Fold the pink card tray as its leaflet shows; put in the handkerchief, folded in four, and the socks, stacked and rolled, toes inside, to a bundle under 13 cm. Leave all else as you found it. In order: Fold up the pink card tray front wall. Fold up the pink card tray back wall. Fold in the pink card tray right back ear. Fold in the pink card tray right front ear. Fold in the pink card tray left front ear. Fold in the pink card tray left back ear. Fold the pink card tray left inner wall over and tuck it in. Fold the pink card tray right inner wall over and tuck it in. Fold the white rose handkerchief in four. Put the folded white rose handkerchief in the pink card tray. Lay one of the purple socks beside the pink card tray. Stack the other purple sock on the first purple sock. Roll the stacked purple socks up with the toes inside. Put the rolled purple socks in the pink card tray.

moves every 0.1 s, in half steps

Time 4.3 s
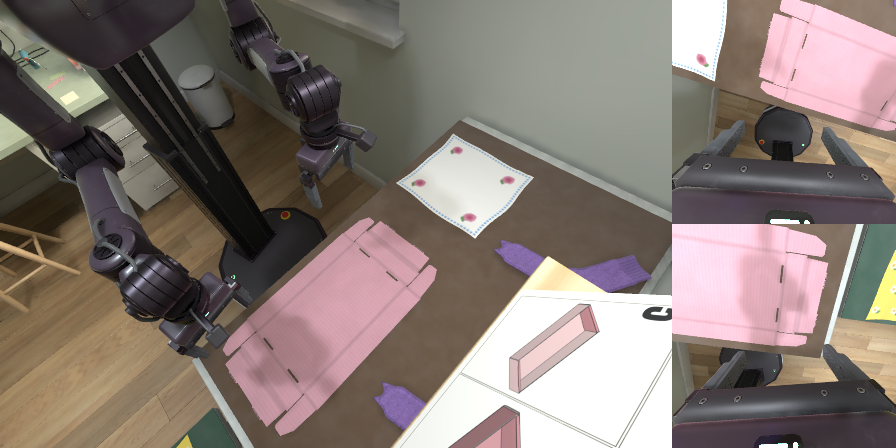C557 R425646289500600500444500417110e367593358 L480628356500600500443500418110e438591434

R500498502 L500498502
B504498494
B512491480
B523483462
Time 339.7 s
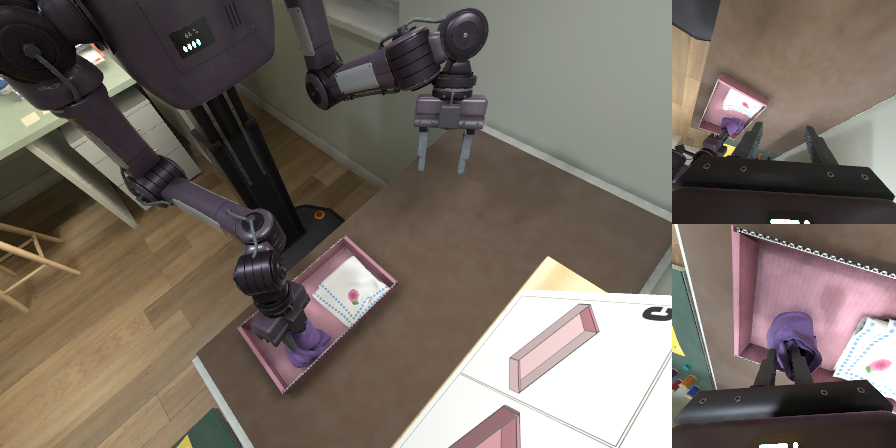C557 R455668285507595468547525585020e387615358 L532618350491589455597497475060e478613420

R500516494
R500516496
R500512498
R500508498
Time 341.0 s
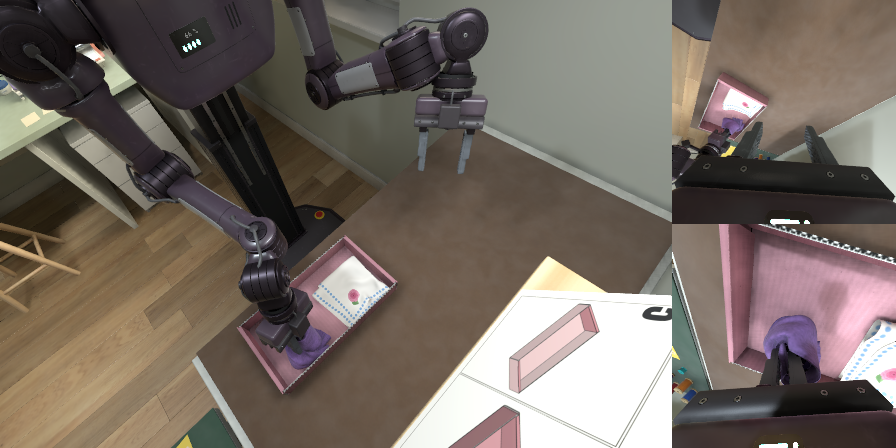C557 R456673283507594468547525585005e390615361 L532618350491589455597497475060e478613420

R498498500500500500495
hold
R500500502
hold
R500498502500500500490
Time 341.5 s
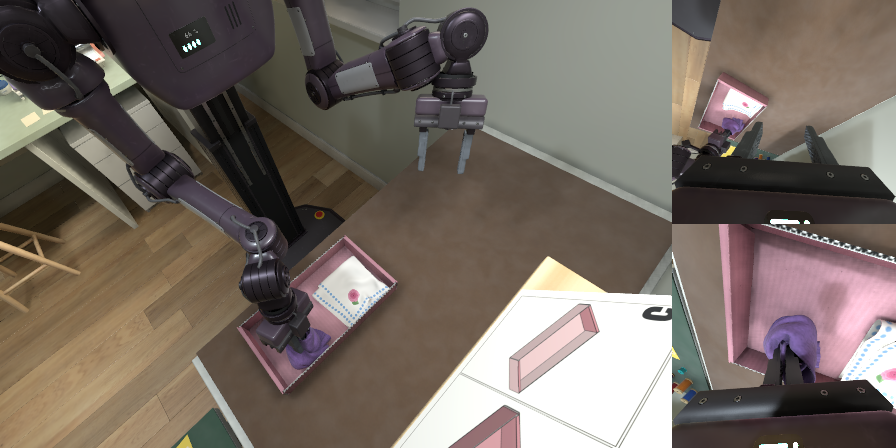C557 R456673283507594468547525585005e390615361 L532618350491589455597497475060e478613420

R498498500
hold
hold
hold
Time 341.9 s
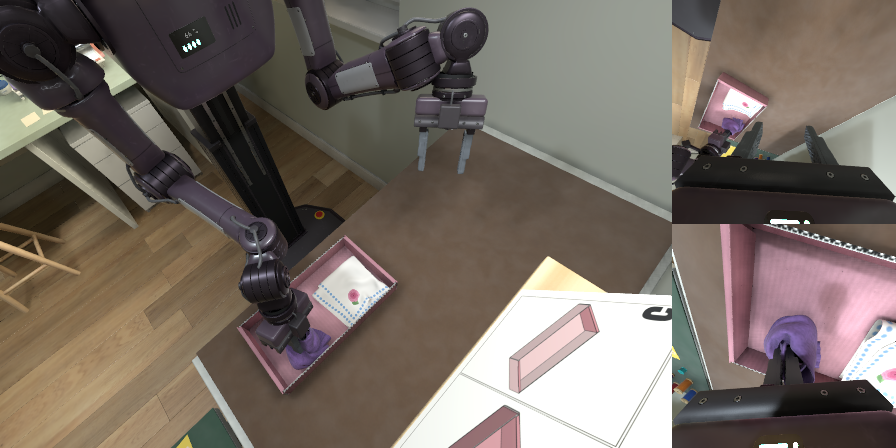C557 R456673283507594468547525585004e390615361 L532618350491589455597497475060e478613420

hold
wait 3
R498488502
R498476502500500498500
R498468504
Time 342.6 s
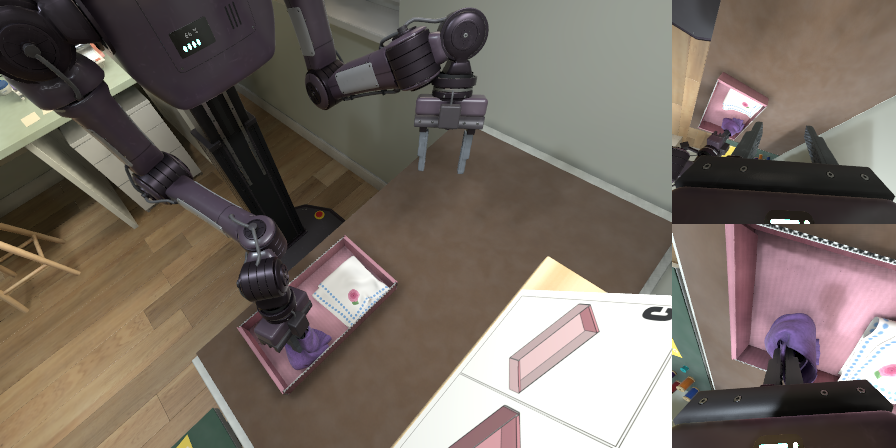C557 R456670283508594468547525585004e389615360 L532618350491589455597497475060e478613420

R498462504
R498454502
R500446502500500498500
R500444502
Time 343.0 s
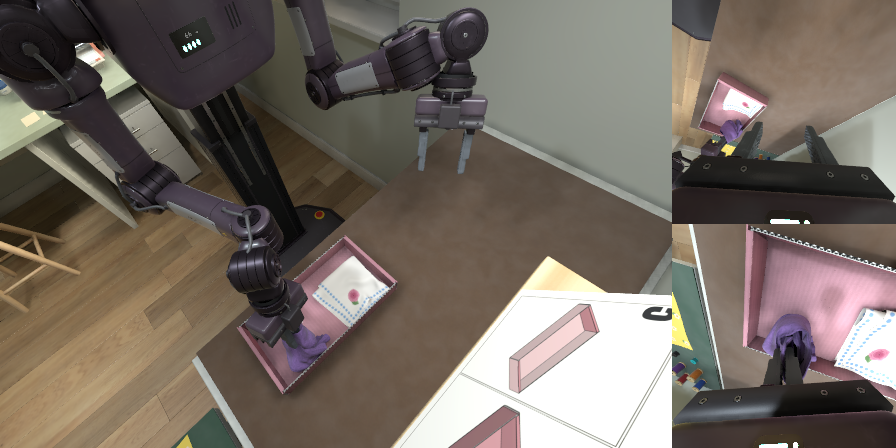C557 R456662284508594467547525585004e385615353 L532618350491589455597497475060e478613420

R500444502500500498500
R500444502500500498500
R502444502498500496500
R502444502498498496500
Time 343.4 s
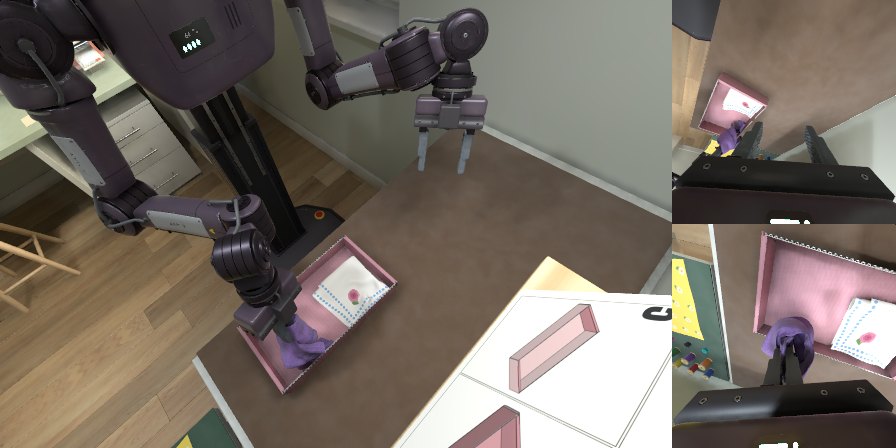C557 R456648284511594466548525584004e379612339 L532618350491589455597497475060e478613420

R502444504e484482453
R504444502500500496500e487482458
R506444502498498494500e495484464
R508444504498498494500e497484466
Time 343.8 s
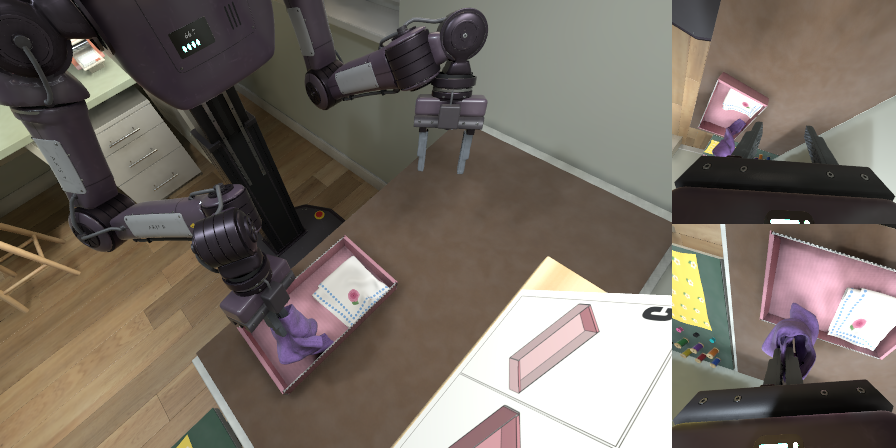C557 R457636284514593466547524585004e375608329 L532618350491589455597497475060e478613420

R508444502498498496500
R508444502498498494500
R510444504496498492500
R514444504496496492500
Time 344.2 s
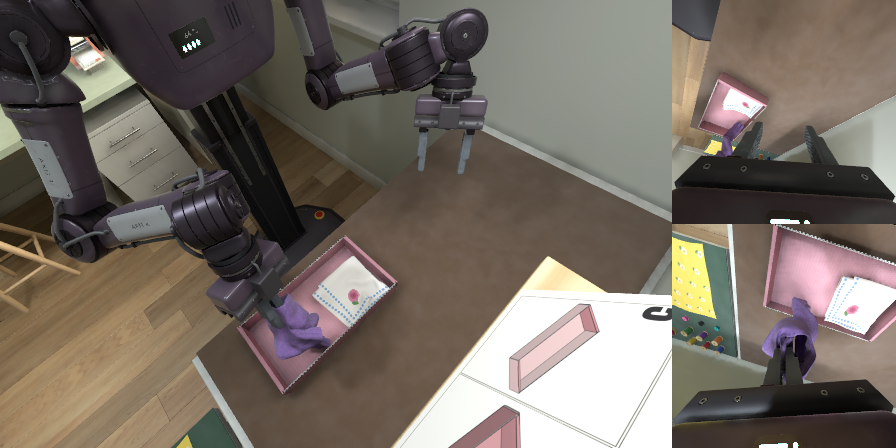C557 R459623284519591464547524585004e374604322 L532618350491589455597497475060e478613420

R516446507496494492500
R520446507494496490500
R522448511494496488500
R524454511494494488500
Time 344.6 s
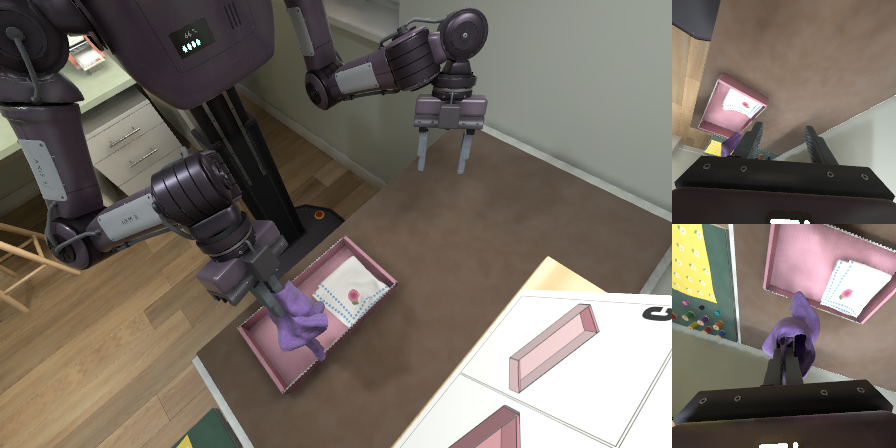C557 R463612286527588461546523586004e376602319 L532618350491589455597497475060e478613420

R522462509494494490500
R518468509496494492500
R512476508498496492500
R506488504
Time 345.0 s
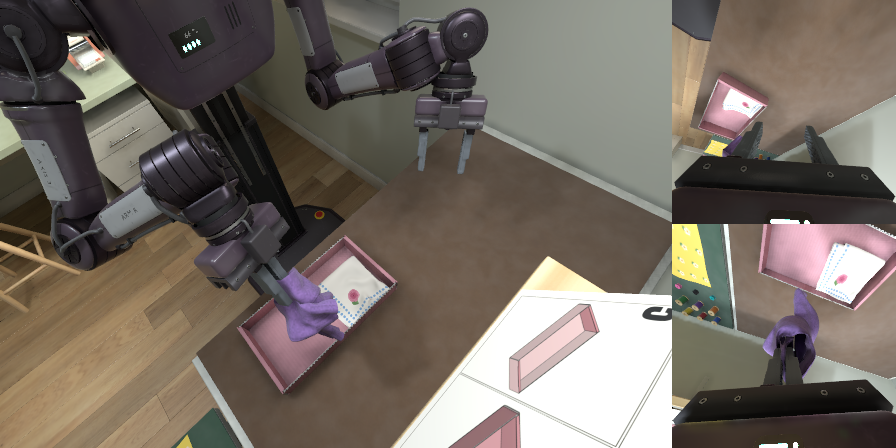C557 R468605287535585460544523587004e379602318 L532618350491589455597497475060e478613420

hold
R500498502
hold
hold
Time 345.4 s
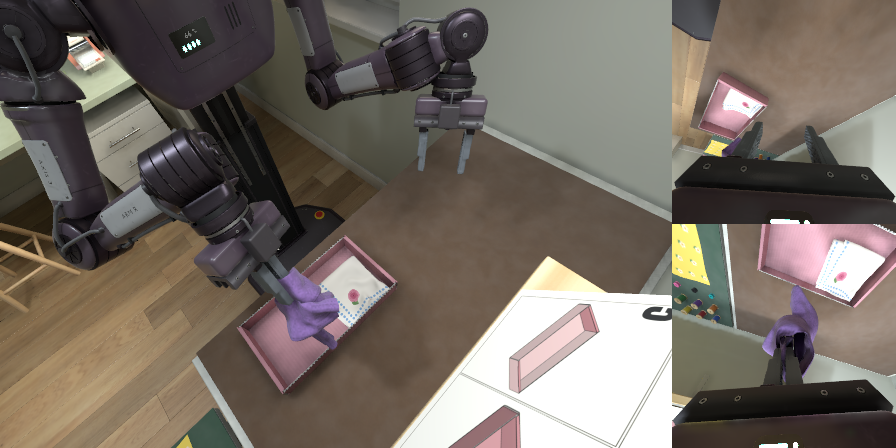C557 R468605287535585460544523587004e379602318 L532618350491589455597497475060e478613420

hold
R498498504
R500498504
R500498504
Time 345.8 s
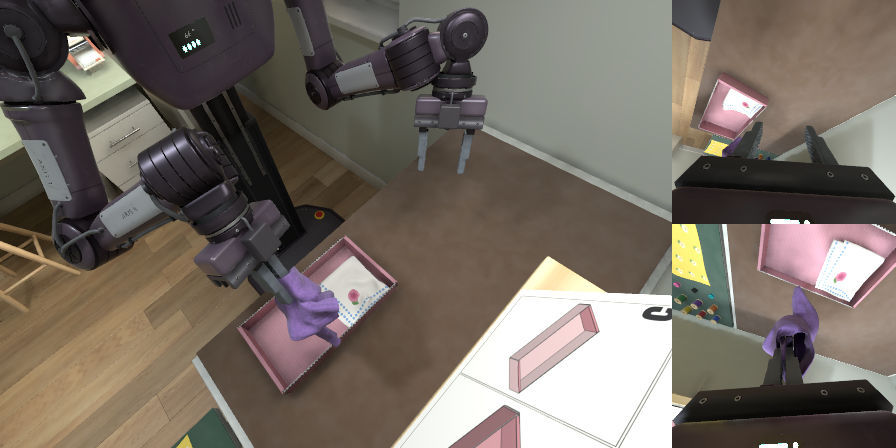C557 R468604287535585460544523587004e379602318 L532618350491589455597497475060e478613420

hold
hold
hold
hold
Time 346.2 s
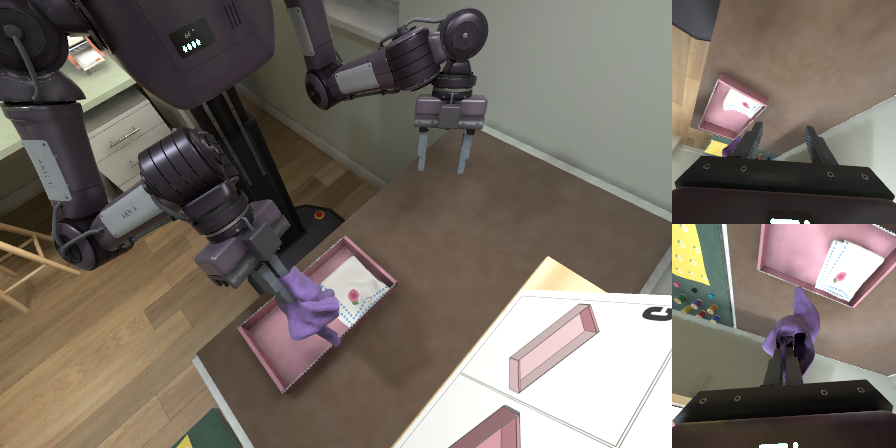C557 R468604287535585460544523587004e379602318 L532618350491589455597497475060e478613420

hold
hold
hold
hold
